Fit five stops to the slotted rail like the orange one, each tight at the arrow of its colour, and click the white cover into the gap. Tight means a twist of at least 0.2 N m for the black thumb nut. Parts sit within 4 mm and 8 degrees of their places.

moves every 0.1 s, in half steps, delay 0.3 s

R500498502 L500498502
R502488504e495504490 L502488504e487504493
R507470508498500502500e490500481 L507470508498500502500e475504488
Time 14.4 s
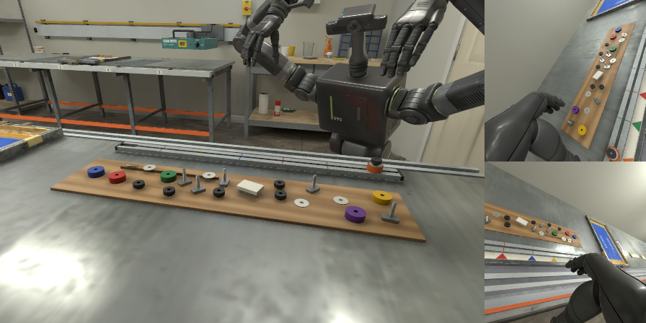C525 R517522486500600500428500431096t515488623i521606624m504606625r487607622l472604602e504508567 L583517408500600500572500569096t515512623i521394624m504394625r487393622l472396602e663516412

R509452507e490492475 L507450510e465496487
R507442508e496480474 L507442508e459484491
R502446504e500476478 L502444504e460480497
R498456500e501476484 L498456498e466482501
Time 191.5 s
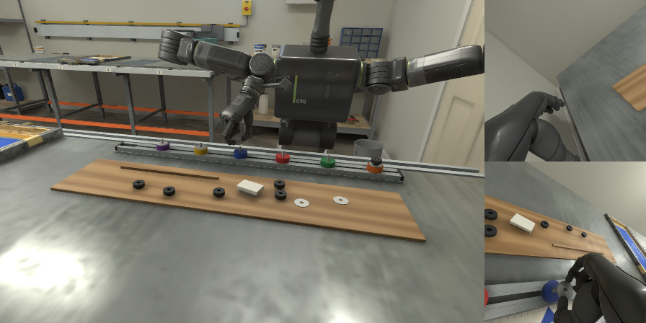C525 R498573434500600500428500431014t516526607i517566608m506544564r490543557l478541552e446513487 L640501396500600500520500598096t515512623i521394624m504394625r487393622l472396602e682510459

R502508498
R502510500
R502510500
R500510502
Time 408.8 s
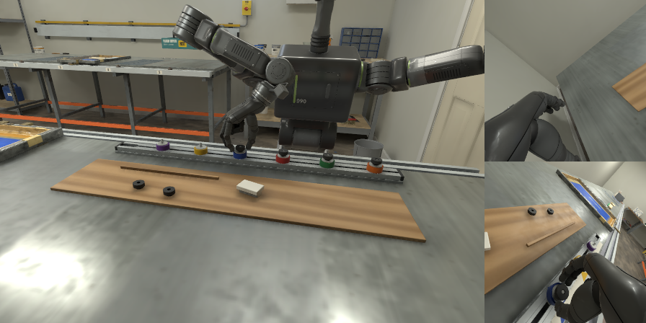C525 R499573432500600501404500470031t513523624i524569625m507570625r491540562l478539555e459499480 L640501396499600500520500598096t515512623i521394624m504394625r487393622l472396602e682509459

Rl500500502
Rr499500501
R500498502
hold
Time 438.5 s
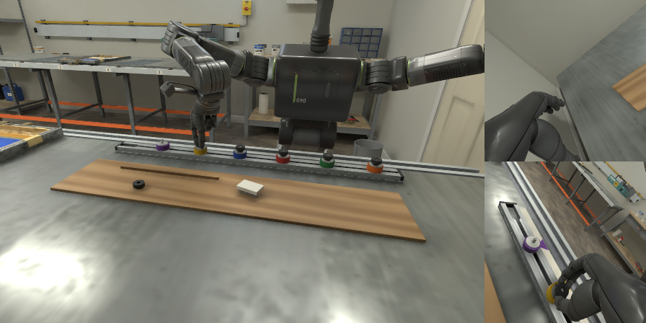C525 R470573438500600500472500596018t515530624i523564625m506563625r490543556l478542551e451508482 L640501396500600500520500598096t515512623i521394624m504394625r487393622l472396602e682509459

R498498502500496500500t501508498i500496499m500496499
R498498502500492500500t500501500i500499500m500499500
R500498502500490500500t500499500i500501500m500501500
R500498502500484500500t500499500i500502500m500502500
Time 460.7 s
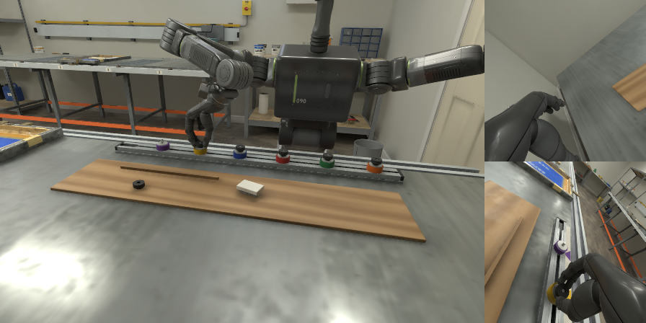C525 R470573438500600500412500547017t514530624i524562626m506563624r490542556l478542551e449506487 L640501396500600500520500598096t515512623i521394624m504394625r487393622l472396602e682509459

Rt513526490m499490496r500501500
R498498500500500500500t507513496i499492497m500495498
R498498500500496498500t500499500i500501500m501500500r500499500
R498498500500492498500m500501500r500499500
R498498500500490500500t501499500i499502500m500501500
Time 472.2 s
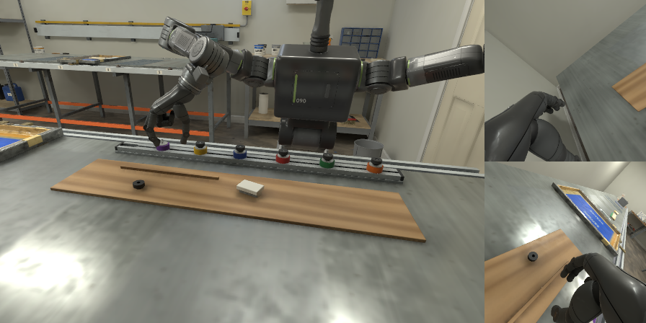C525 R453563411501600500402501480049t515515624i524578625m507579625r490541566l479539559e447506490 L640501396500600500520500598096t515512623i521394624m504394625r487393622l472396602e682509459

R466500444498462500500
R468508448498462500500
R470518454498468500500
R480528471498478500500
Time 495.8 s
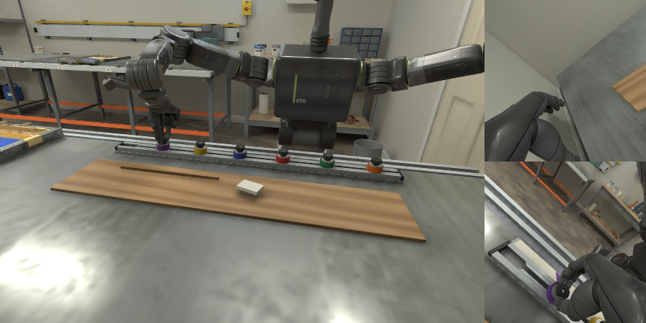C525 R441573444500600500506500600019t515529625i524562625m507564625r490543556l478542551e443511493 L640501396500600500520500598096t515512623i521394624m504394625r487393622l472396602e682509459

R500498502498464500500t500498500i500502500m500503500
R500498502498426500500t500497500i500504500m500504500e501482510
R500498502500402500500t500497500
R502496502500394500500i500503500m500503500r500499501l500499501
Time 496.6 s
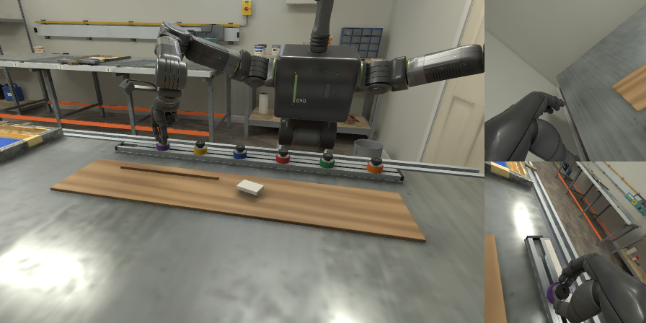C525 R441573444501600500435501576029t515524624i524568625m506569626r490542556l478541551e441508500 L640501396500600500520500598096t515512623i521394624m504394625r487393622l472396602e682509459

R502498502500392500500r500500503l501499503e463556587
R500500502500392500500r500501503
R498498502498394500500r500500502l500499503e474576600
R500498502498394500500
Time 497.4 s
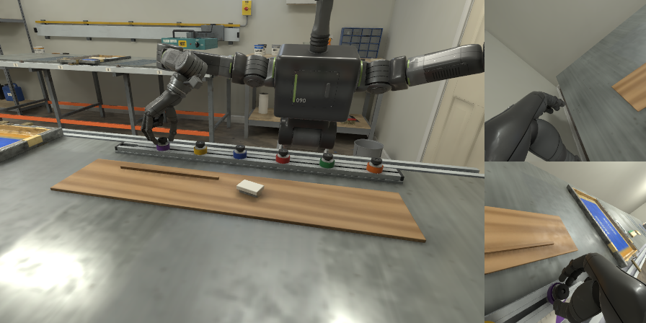C525 R442573444500600500420500440030t515524624i524569625m506570626r490540565l479538559e431529535 L640501396500600500520500598096t515512623i521394624m504394625r487393622l472396602e682509459

R498498502498422498500
R498498500498460498500
hold
hold
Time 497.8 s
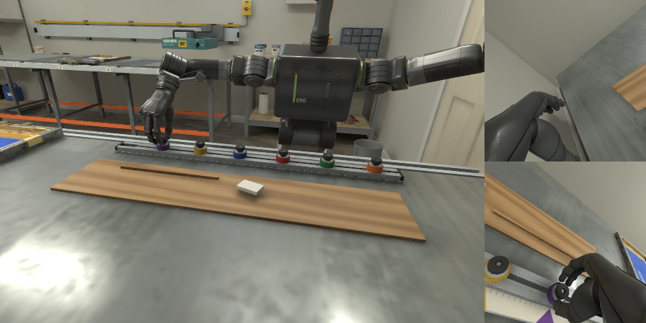C525 R442573444499600500479500402030t515524624i524569625m506570626r490540566l478539559e432536544 L640501396500600500520500598096t515512623i521394624m504394625r487393622l472396602e682509459

hold
R500498502500504500500t500505500i500496501m500494500
R500498502500506500500
R500498502500508500500t500505500i500495500m500494500
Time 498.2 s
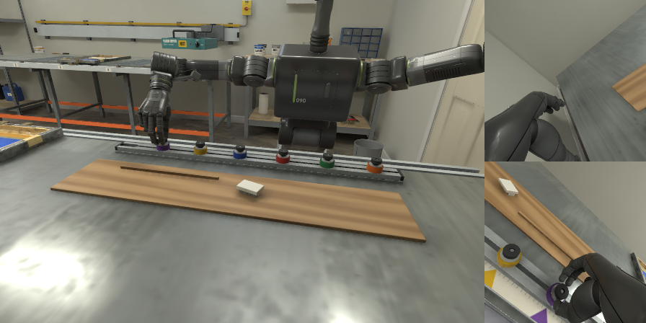C525 R441573444500600500489500401030t515524624i524569625m506570626r490540566l478539559e432536545 L640501396500600500520500598096t515512623i521394624m504394625r487393622l472396602e682509459

R500498502500510500500t500505500i500493500m500494500
R500498502500514500500t500500499i500493500m500499500
R500498502500524500500t500503499i499498499m500498499
R502500502502552500500t501509497i499498498m500496497r500500498l501500499
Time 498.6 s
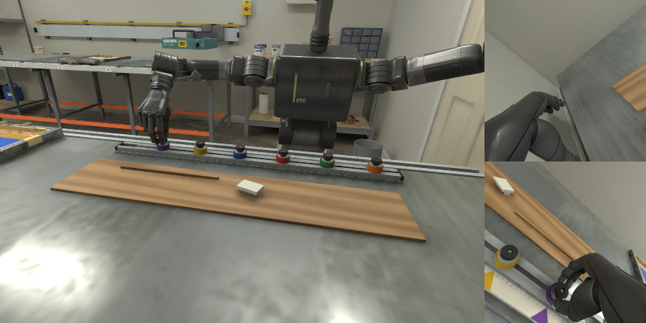C525 R441573444500600499484499401021t515527625i524564626m506564626r490540566l478539559e432536545 L640501396500600500520500598096t515512623i521394624m504394625r487393622l472396602e682509459

R500500502502580500500t501511498r500500497l501500497
R500498502500596500500t502511498i499496499m500495498
R500498500500604500500t502511498i499495499m500494498r500500497l501500497e498448426
R500498500500604500500t502512497i499494498m500493498r500500497l500500498e503436411
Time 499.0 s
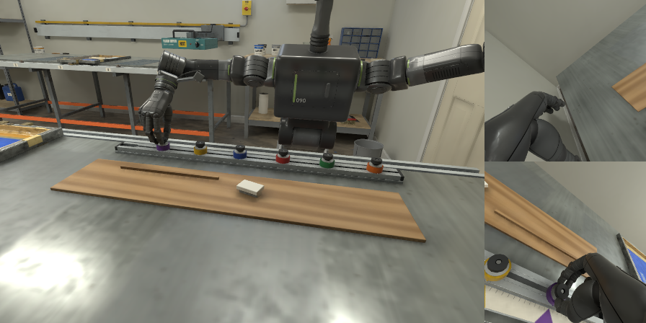C525 R441573444500600501452501412019t514529624i524563625m506563625r490540565l479539558e431534541 L640501396500600500520500598096t515512623i521394624m504394625r487393622l472396602e682509459

R500498500500606500500t502513496i499493498m499492497l500500498 Le498502496
R500498500500606502500t503514496r500500497l500500498e516444398
R500498500502606500500l500501498
R498496502502606500500r500500497l500501498
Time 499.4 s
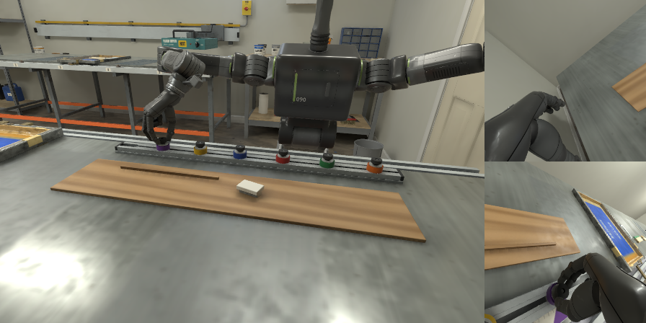C525 R441573444501600499406501467018t514529624i524562625m506563625r490540561l479539555e431523525 L640501396500600500520500598096t515512623i521394624m504394625r487393622l472396602e682509459

R498498502502606500500r500501497l500501498e528474416
R498498502500606500500
R500498502500606500500e529480438
R500498502500608498500i498494498r499501499l500501499e530476444
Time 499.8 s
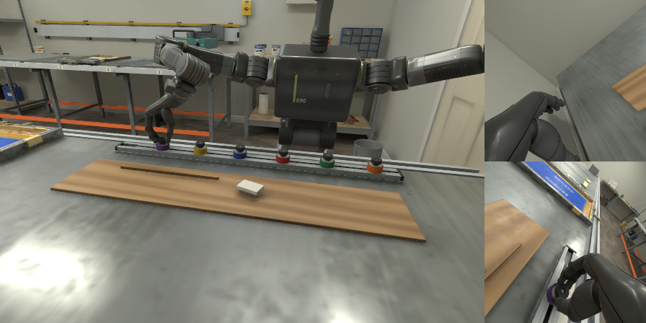C525 R441573444500600500408500540018t514529624i524562625m506562625r490540558l479540553e436516507 L640501396500600500520500598096t515512623i521394624m504394625r487393622l472396602e682509459

R498498500500606498500e529474454
R498496502500604498500e523482462
R498498502500602498500r500502499
R500498502500570498500
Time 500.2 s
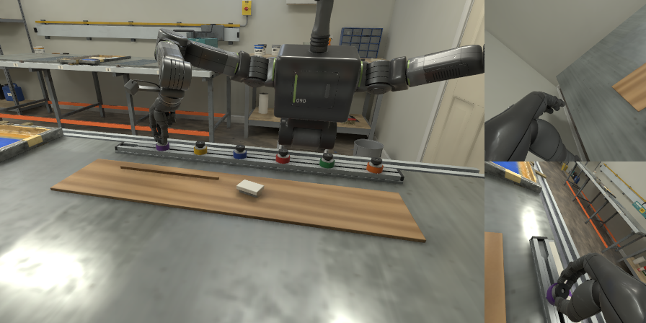C525 R441573444499600500459500591018t514529624i524562625m505562625r490542556l478541551e441512496 L640501396500600500520500598096t515512623i521394624m504394625r487393622l472396602e682509459

hold
hold
hold
R500498500498496500500t502508498i499496499m500496499
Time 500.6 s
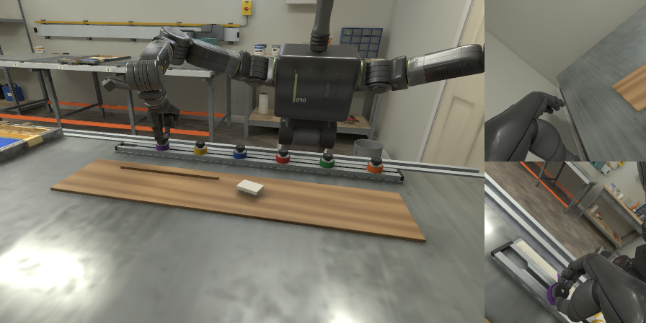C525 R441573444500600501506500600018t514529624i524563625m505562625r490543556l478542551e443512493 L640501396500600500520500598096t515512623i521394624m504394625r487393622l472396602e682509459

R500498500498494500500t500501500i500499500m500499500
R500498502500492500500t500499500i500501500m500501500
R500498502500484500500t500498500i500502500m500502500e506488498
R500498502500452500500t500498500i500502500m500502500
R500498502500416500500t500498500i500503500m500503500
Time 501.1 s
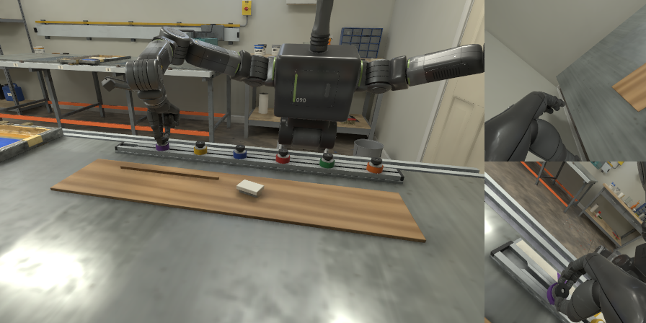C525 R441573444500600500504500600020t514528624i524563626m505563626r490543556l478542551e443512493 L640501396500600500520500598096t515512623i521394624m504394625r487393622l472396602e682509459

R500498502500398500500t500497500i500504500m500504500
R500496502500394500500i500503500m500503500
R500496502500394500500i500502500m500502500r500498504l500499503e483492545
R502498502500392500500i500501500m501501500r500499503
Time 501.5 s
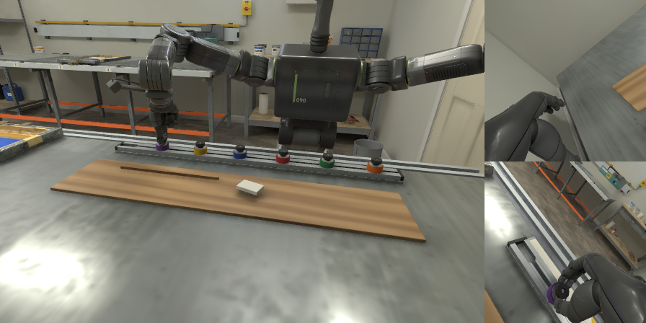C525 R440573444500600500463500593025t514526624i524566626m505566626r490543556l478542551e442509496 L640501396500600500520500598096t515512623i521394624m504394625r487393622l472396602e682509459

R502500502500394500500t501500500r500498507l501498506
R502500502498394500500r500500504e466542579
R500498502498392500500r500500504l500500503e463566591
R500498502500394500500r500500502l500500502e467578595
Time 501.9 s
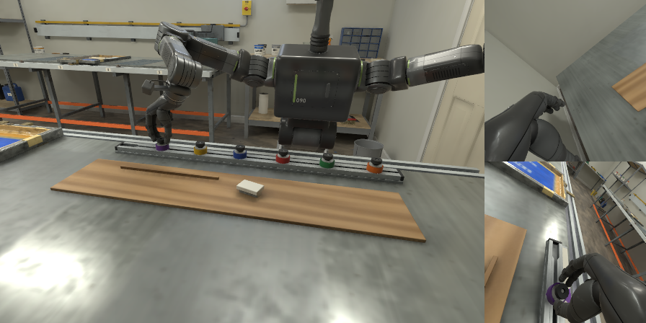C525 R441573444500600500409500542030t514524624i524569626m506569626r490542559l478541554e438509508 L640501396499600500520500598096t515512623i521394624m504394625r487393622l472396602e682509459

R498498502500394502500r500500502l500500502
R498498504498394502500
R500498504498392500500r500499501
R500498502500392500500r500499501
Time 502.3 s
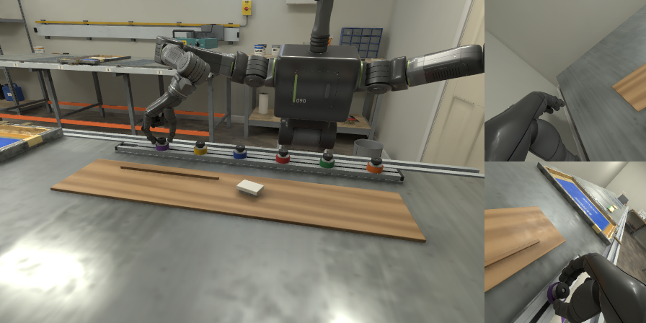C525 R441573444501600500405501468030t515524624i524569626m506569626r490541564l478540558e431523526 L640501396500600500520500598096t515512623i521394624m504394625r487393622l472396602e682509459

R500498502500398500500
R500498502498402498500
R498498502498432498500r500500501
R498498500498470498500
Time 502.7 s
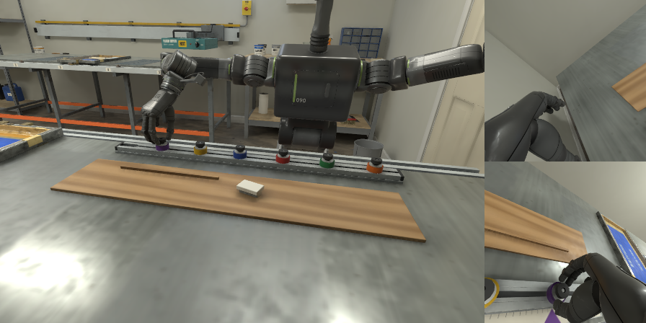C525 R441573444499600501452500412030t515524624i524569626m506569626r490541565l478540559e431535542 L640501396500600500520500598096t515512623i521394624m504394625r487393622l472396602e682509459

hold
R502498502500500498500
R502498502
hold
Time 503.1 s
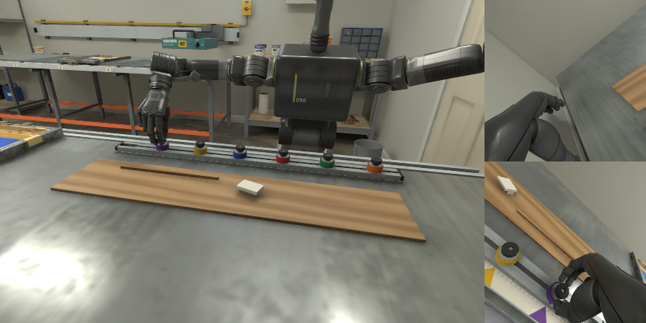C525 R440573444499600499490499401030t515524624i524569626m506569626r490540566l478540559e432536545 L640501396500600500520500598096t515512623i521394624m504394625r487393622l472396602e682509459

R500498500500502500500t500504500i500495500m500495500
R500498500500504500500t500505500i500494500m500494500
R500498502500508500500i500494500m500494500
R502498502500510500500t500504500i500494500m500494500
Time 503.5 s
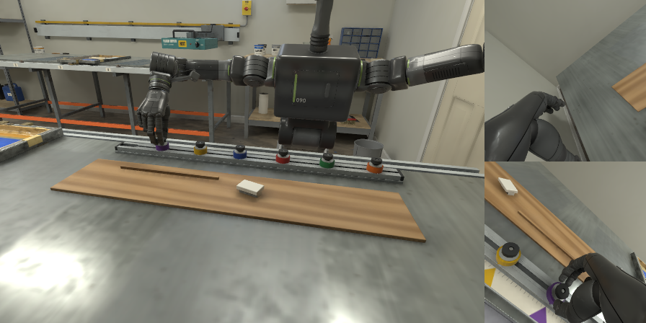C525 R441573444500600500489500401028t515525624i524568626m506568626r490540566l478540559e432536545 L640501396500600500520500598096t515512623i521394624m504394625r487393622l472396602e682509459

R502498502500512500500t500501499i500498499m500498499
R502498502500514500500t501507498i499497499m500497498r500500499l501500499
R500498502500530500500t502513496i499495498m500495497r500500497l501500497
R502498502500560500500t502515496i499494498m500494497
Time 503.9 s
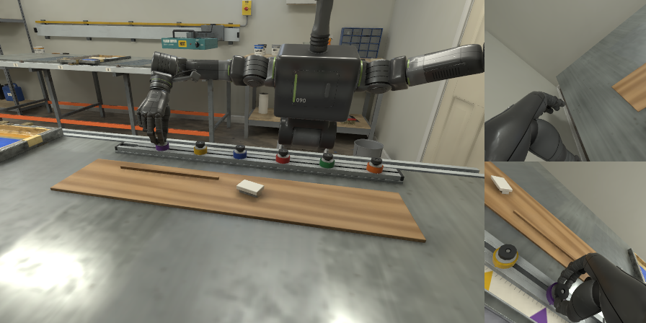C525 R441573444500600500483500401021t515527625i524563626m506563626r490540566l478540559e432536545 L640501396500600500520500598096t515512623i521394624m504394625r487393622l472396602e682509459

R502498502500588500500i499493498r500500497
R502496500500600500500m499493498r500500497l500500498
R502496500500604500500l500500498e498440416 Le500500502
R502496500502606500500r500500497l500501498
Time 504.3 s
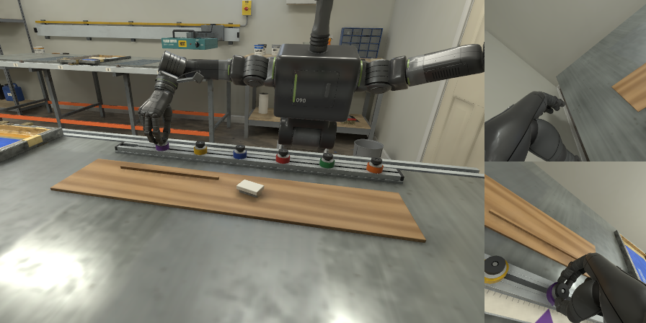C525 R441573444500600500447500415018t515529624i524563625m507563625r490540563l479540556e431534541 L640501396500600500520500598096t515512623i521394624m504394625r487393622l472396602e682509459

R500496502502606502500
R502498502502606502500i498493498m500494497r500501497l500501498e520444394
R502498500502606500500
R500496500502606500500
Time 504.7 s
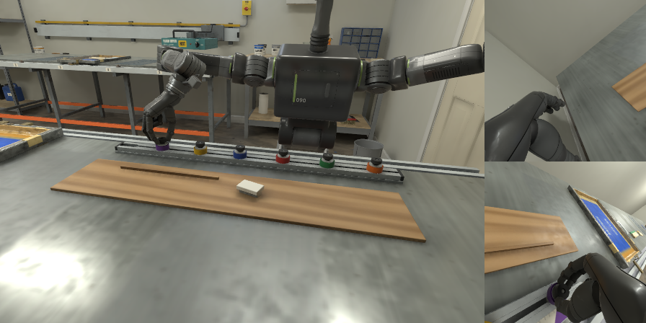C525 R441573444501600499404501472018t514529624i524563625m506562625r490540560l479540554e431522524 L640501396500600500520500598096t515512623i521394624m504394625r487393622l472396602e682509459

R500496502502608500500t503513497r500501498l500501498
R502496502500606500500e527486430
R502498502500604500500e529478440
R502498502500604498500r499501499e530470450
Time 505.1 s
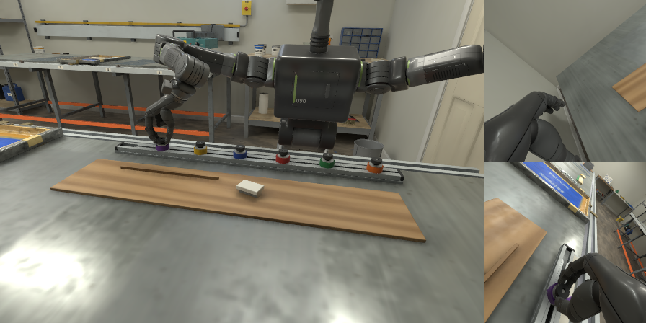C525 R441573444500600500411500545018t514529624i524563625m506562625r490541558l478541552e436516505 L640501396500600500520500598096t515512623i521394624m504394625r487393622l472396602e682509459

R500496502500604498500e527476458
R500496502500606500500e519490466
R500498502500594500500
R500496502500554500500
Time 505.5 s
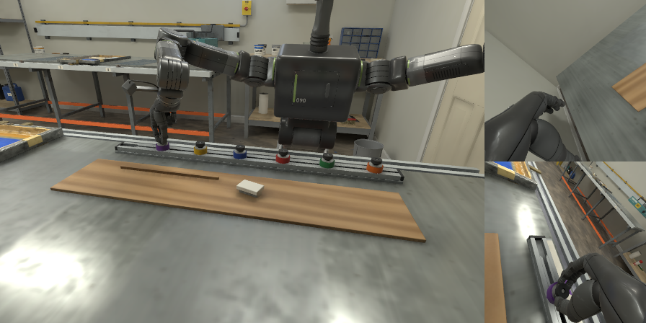C525 R441573444500600499464501593018t515529624i524563625m506562625r490542556l478542551e442511495 L640501396500600500520500598096t515512623i521394624m504394625r487393622l472396602e682509459

hold
R502498502500502500500
hold
Rt502512497i499493498m500495498
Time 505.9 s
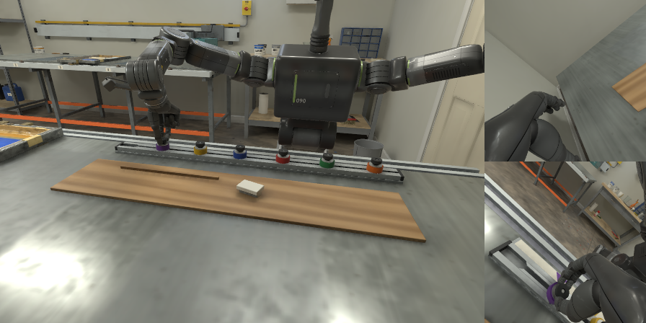C525 R441573444500600500506500600018t515529624i524563625m506562625r490542556l478542551e443512493 L640501396500600500520500598096t515512623i521394624m504394625r487393622l472396602e682509459

R500498502500496500500t501505499i500497499m500498499
R500498502500494500500t500499500i500501500m500501500
R500496502498492500500t500499500
R500496502498488500500t500498500i499502500m500502500
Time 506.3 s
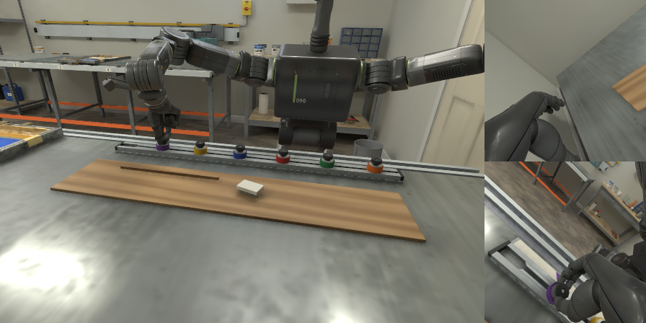C525 R441573444500600500507500600018t515529624i524563625m506562625r490542556l478542551e443512493 L640501396500600500520500598096t515512623i521394624m504394625r487393622l472396602e682509459

R500498502500462500500t500498500i500502500m500502500e504490498
R500498502500426500500t500496500i500504500m500504500
R500498502500402500500t500497500
R500498502500392500500t500499500i500503500m500503500r500500501l500500501e489486535
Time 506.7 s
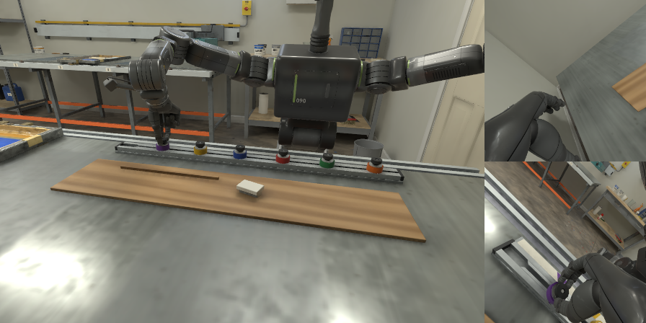C525 R441573444500600500493500600024t515526624i524565626m506565625r490542556l478542551e443511493 L640501396500600500520500598096t515512623i521394624m504394625r487393622l472396602e682509459

R500498502500394500500r500500503l501498503
R500498502500394500500r500499503l501497504
R500498502500394500500m500501500r500498507l500499504
R502498502500392500500l500499502
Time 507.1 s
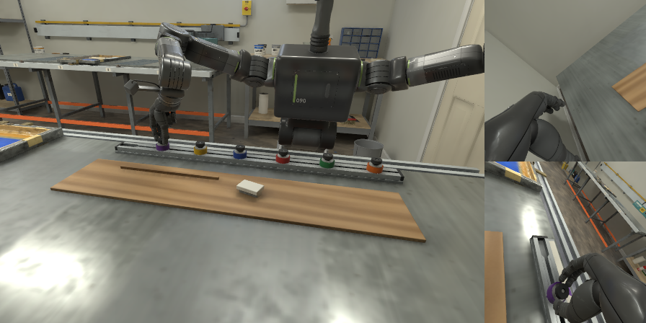C525 R441573444500600500428500570029t515524624i524569626m506569625r490542557l478541552e441508500 L640501396500600500520500598096t515512623i521394624m504394625r487393622l472396602e682509459

R502498502500392500500r500500504l500500502e464554585
R500498502498394500500r500500502
R498498502498394500500r500500502l501500502e472582600
R500498502498394502500
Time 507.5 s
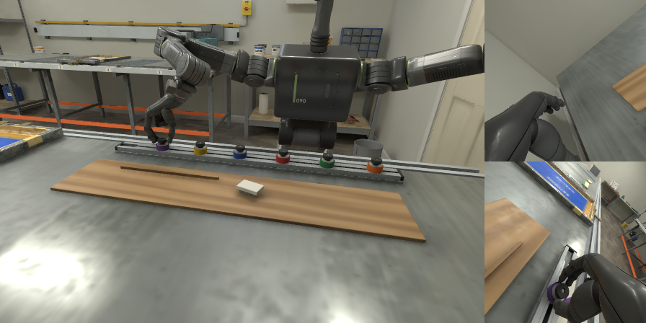C525 R442573444501600500400501501030t515524624i524569626m506569625r490540564l478539556e434514515 L640501396499600500520500598096t515512623i521394624m504394625r487393622l472396602e682509459

R498500504500394502500l500500502
R500498504500394500500l500500502
R500498502498396498500
R498498502498400498500
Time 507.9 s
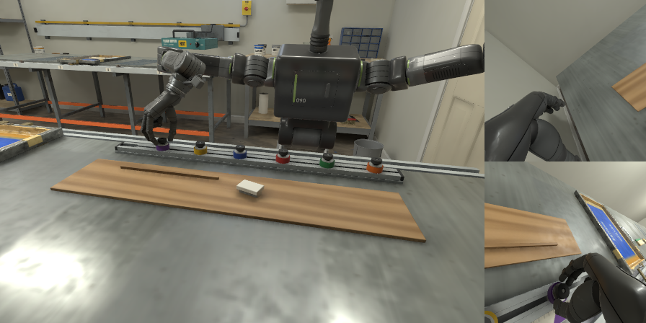C525 R441573444500600501426500433030t515524624i524569626m506570625r490540566l479539558e431529535 L640501396500600500520500598096t515512623i521394624m504394625r487393622l472396602e682509459

R498496500498422498500
R498496500498460498500
hold
R502498502500498500500
